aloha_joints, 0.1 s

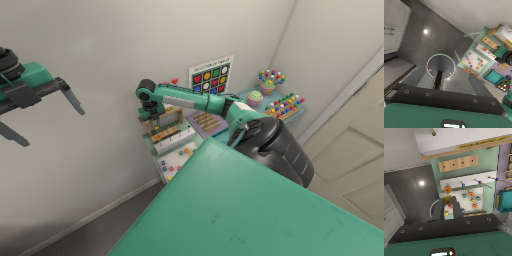R joints 38 52 -37 106 63 -104 57, 548 -358 224, 1 0 -100, -35 -93 0, 20. L joints 111 11 -86 94 -69 96 -95, 498 -58 527, 0 0 -100, 0 -100 0, 110. Torso joints 766. Camera 102 -65 774, 39 -53 -75, -80 -59 0
[1.936, 0.193, -1.501, 1.638, -1.203, 1.681, -1.664, 1.00, 0.664, 0.902, -0.651, 1.848, 1.097, -1.809, 0.997, 0.18, 0.766]

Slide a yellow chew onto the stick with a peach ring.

[1.936, 0.193, -1.501, 1.637, -1.204, 1.681, -1.664, 1.00, 0.634, 0.895, -0.663, 1.825, 1.070, -1.769, 0.990, 0.15, 0.766]
